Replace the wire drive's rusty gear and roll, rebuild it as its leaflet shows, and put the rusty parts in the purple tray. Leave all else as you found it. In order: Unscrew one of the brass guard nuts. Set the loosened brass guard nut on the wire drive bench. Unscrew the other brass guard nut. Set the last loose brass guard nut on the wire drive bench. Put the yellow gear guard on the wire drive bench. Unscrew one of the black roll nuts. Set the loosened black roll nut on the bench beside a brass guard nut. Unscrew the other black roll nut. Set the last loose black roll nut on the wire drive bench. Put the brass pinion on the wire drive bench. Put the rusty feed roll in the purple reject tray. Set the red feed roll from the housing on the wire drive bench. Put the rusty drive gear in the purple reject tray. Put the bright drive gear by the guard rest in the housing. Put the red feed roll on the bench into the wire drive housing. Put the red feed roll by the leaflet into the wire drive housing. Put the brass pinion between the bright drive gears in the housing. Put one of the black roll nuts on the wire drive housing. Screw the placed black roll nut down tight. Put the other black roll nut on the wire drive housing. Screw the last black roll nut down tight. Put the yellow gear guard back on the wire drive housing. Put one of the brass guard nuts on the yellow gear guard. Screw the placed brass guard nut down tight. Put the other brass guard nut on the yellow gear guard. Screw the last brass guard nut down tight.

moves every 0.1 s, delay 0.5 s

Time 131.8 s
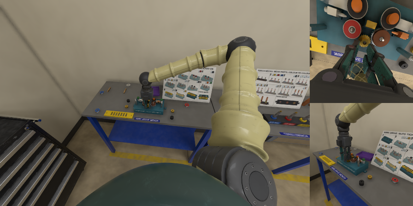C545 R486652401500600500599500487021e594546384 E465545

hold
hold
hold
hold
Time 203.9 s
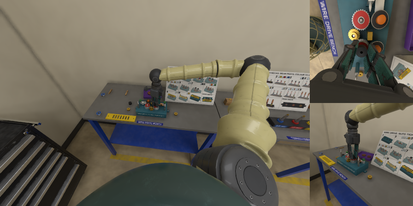C545 R502646403500600500544500590025e616563375 E465545

hold
R500502499500521500500
R500502499500543500500e500503500
R500502499500551500500
R500502499500552500500
R500502500500552499500e499501501
R500502500500552499500
R500502500500552500500
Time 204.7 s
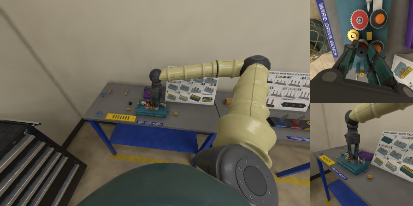C545 R502646403500600500562500578025e616563375 E465545

R500502500500553499500e499501501
R500502499500553499500
R500502499500553500500
R501502499500552499500e501502500
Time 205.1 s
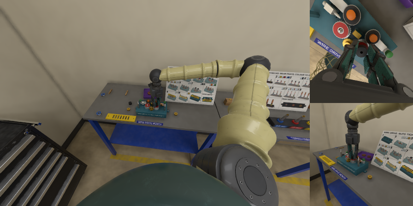C545 R502647403500600500599500513025e616563375 E465545

R501502499500552499500
R501501499500552500500
R501501499499553500500
R501501499499553499500e498502501
